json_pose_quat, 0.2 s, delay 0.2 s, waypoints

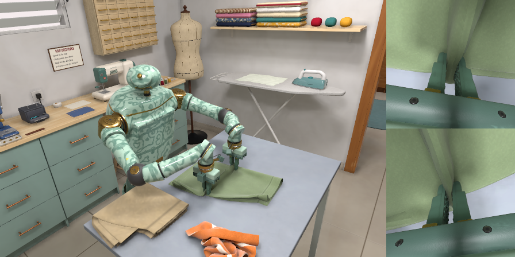R 584 -118 837, 0 1 -100, 100 -1 0, 8. L 588 110 838, 0 0 -100, -100 0 0, 13. Base. Camera 1152 -867 1598, -58 69 -43, 78 62 -5
{"right": {"position": [0.584, -0.118, 0.837], "rotation": [0.003, -0.709, -0.705, -0.003], "gripper": 0.008}, "left": {"position": [0.588, 0.110, 0.838], "rotation": [0.001, -0.706, 0.708, 0.000], "gripper": 0.013}, "base": [0.000, 0.000, 0.000]}

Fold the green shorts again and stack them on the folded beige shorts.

{"right": {"position": [0.584, -0.118, 0.867], "rotation": [0.002, -0.711, -0.703, -0.001], "gripper": 0.007}, "left": {"position": [0.588, 0.110, 0.868], "rotation": [0.003, -0.709, 0.705, 0.001], "gripper": 0.007}}
